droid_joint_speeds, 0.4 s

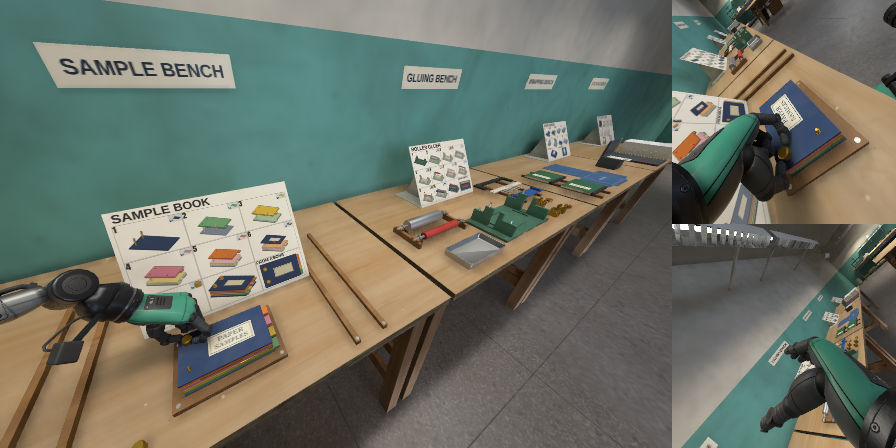R joints 45 78 66 143 81 -104 123, 202 -319 1459, 90 44 8, 41 -89 20, 96, tips 15 -12 123, 21 106 124, 4 106 125, -13 107 122, -28 104 102. L joints 97 76 -110 104 119 -46 -60, 445 270 867, 1 -1 -100, -34 94 -1, 8, tips 8 -31 106, 27 -63 108, 6 -45 70, -10 -42 62, -21 -40 56. Torso joints 260. Base. Camera 140 -9 1336, 84 -9 -53, -10 -100 1

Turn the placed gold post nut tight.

[0.00, 0.00, 0.00, 0.00, 0.00, 0.00, 0.00, 0.00, 0.000, 0.000, 0.000, 0.000, 0.000, 0.000, 0.000, 0.000, 0.000, 0.000, 0.000, 0.000, 0.000, 0.000, 0.000, 0.00, 0.00, 0.00, 0.00, 0.00, 0.00, 0.00, 0.95, 0.016, -0.012, -0.004, -0.012, 0.015, -0.005, 0.000, 0.000, 0.000, 0.000, 0.000, 0.000, 0.000, 0.000, 0.000, 0.000, 0.000, 0.000, 0.000]
